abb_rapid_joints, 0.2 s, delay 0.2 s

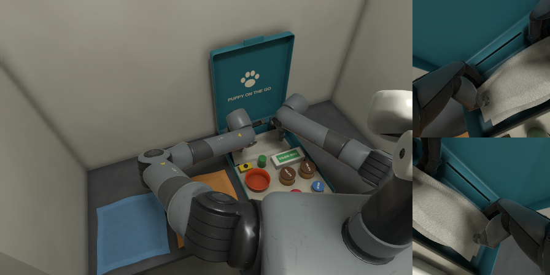R joints 53 7 -50 51 35 -64 22, 662 14 42, -23 -14 -96, 88 40 -26, 26, tips 17 25 124, 25 68 124, 6 68 125, -13 40 66. L joints 46 50 -69 95 41 -68 86, 597 183 49, -22 -14 -97, -88 -39 26, 27, tips 17 -25 123, 25 -68 125, 6 -69 125, -13 -40 66. Torso joints 702. Base. Camera -96 179 930, 64 13 -76, 9 -99 -9
T_ROB_R: MoveAbsJ [53.2,6.7,-49.7,51.2,35.3,-63.8,22.3], vmax, fine, tool0;
T_ROB_R: g_MoveTo 26.2;
T_ROB_R: Set_thumb [16.5,25.2,123.6];
T_ROB_R: Set_index [25.4,68.0,124.2];
T_ROB_R: Set_middle [5.6,67.9,124.6];
T_ROB_R: Set_ring [-13.1,40.2,66.3];
T_ROB_L: MoveAbsJ [46.2,50.3,-68.8,94.7,41.3,-68.5,86.3], vmax, fine, tool0;
T_ROB_L: g_MoveTo 26.6;
T_ROB_L: Set_thumb [16.8,-25.5,123.4];
T_ROB_L: Set_index [25.4,-67.7,124.5];
T_ROB_L: Set_middle [5.6,-69.4,125.2];
T_ROB_L: Set_ring [-13.1,-40.2,66.2];
Set_torso [702.4];
Set_base [0.0,0.0,0.0];

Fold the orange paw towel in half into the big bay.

T_ROB_R: MoveAbsJ [52.7,8.7,-48.4,56.5,34.5,-67.3,23.5], vmax, fine, tool0;
T_ROB_R: g_MoveTo 26.0;
T_ROB_R: Set_thumb [16.8,24.9,123.3];
T_ROB_R: Set_index [25.3,67.9,124.2];
T_ROB_R: Set_middle [5.6,68.6,124.8];
T_ROB_R: Set_ring [-13.5,40.1,66.4];
T_ROB_L: MoveAbsJ [47.7,52.7,-68.4,98.4,42.7,-70.5,87.0], vmax, fine, tool0;
T_ROB_L: g_MoveTo 26.1;
T_ROB_L: Set_thumb [17.0,-25.2,123.1];
T_ROB_L: Set_index [25.3,-67.8,124.5];
T_ROB_L: Set_middle [5.6,-68.4,124.6];
T_ROB_L: Set_ring [-13.3,-41.0,66.0];
